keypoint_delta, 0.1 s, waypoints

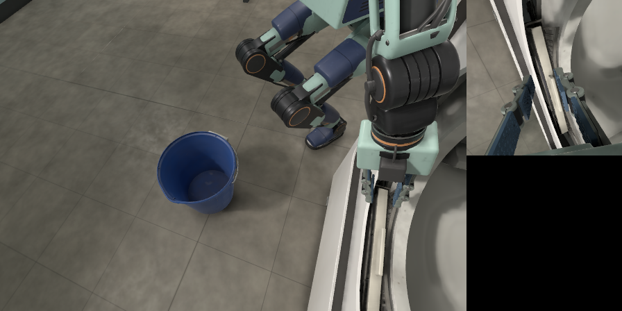R 253 472 160, 26 95 -19, 89 -31 -34, 35. Camera 950, -9 86 50, 99 11 0

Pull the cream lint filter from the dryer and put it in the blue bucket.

R500500500499500501499500501
